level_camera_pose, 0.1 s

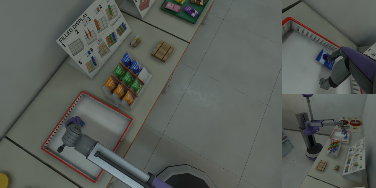R -323 1046 182, 17 98 -5, -63 15 76, 68, tips 15 6 122, 23 88 123, 7 89 123, -8 31 79, -18 32 70. Base. Camera 1097, 1 94 34, 100 -1 0
R419761295517598495437515576068t500500500i500500500m500500500r500500500l500500500 B500500500

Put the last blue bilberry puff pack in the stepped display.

R417759299505599491436510576068i501500500r499500500l500500499
